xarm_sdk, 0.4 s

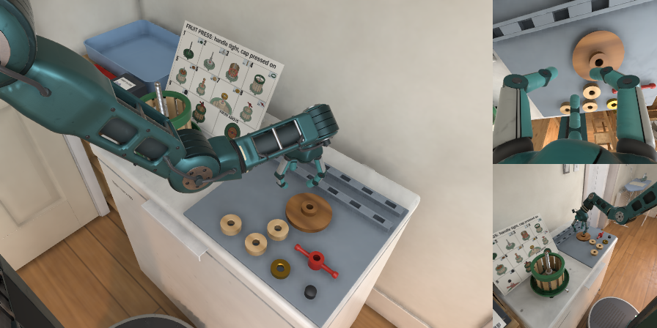R 567 -25 110, -2 2 -100, -51 -86 -1, 57, tips 0 -40 153, 31 18 153, -31 18 153. Base. Camera 88 -459 789, 42 57 -71, 81 -59 1
arm.set_servo_cartesian([567.4, -25.0, 109.6, -179.6, 1.4, -30.4])
arm.set_gripper_position(329)
arm.move_thumb(0.0, -39.5, 152.5)
arm.move_index(30.8, 17.8, 152.6)
arm.move_middle(-30.9, 17.8, 152.6)
base.move(0.0, 0.0, 0.0)

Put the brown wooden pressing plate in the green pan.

arm.set_servo_cartesian([574.7, -77.1, 76.3, -179.6, -0.1, -35.3])
arm.set_gripper_position(324)
arm.move_thumb(0.0, -36.5, 152.5)
arm.move_index(31.8, 17.8, 152.6)
arm.move_middle(-31.8, 17.8, 152.6)
